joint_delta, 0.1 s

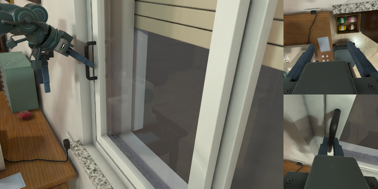R joints -20 140 177 -13 -38 17, 917 99 1305, 79 13 -60, 16 -99 0, 12. L joints 4 167 177 0 -90 -4, 794 218 1209, 0 0 -100, 0 -100 0, 80. Torso joints 959. Camera 634 -636 1544, 51 75 -41, 84 -55 4

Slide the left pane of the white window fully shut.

R496501501500501503488 L501500500501500499500
